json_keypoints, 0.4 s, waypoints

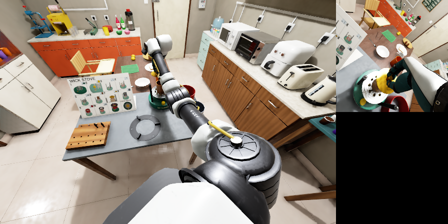R 643 -474 314, 0 0 -100, 96 -29 0, 7, tips 14 34 124, 24 56 126, 6 56 125, -10 43 56, -22 42 51. Base. Head -41 49. Camera 55 -57 713, 49 -43 -76, -66 -75 0
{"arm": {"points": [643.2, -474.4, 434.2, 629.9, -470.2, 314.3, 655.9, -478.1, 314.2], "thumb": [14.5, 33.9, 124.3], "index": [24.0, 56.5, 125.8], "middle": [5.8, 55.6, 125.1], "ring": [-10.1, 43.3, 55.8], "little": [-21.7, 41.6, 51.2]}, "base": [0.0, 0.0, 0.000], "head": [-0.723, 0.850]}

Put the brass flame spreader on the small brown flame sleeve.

{"arm": {"points": [649.7, -509.6, 372.5, 640.4, -506.7, 252.5, 659.2, -513.7, 252.5], "thumb": [16.5, 45.0, 121.2], "index": [22.4, 49.8, 123.7], "middle": [5.6, 51.9, 123.1], "ring": [-10.4, 42.7, 56.0], "little": [-21.0, 40.8, 51.8]}, "base": [0.4, 0.3, -0.001]}
